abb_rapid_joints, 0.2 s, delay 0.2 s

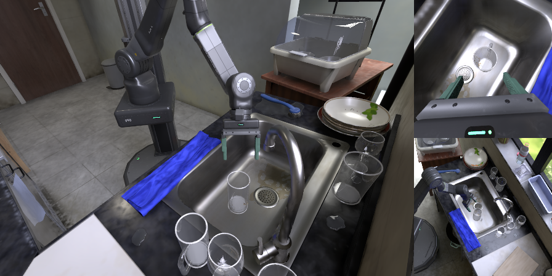R joints -53 54 93 -51 30 105, 500 377 735, 44 -6 -90, -14 -99 0, 92. Torso joints 361. Camera 1000 263 1214, -79 2 -62, 8 99 -7
MoveAbsJ [-53.4,53.7,92.7,-50.6,30.1,105.3], vmax, fine, tool0;
g_MoveTo 91.8;
Set_torso [360.9];

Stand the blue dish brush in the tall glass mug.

MoveAbsJ [-65.0,46.8,97.0,-48.0,34.2,106.5], vmax, fine, tool0;
g_MoveTo 78.8;
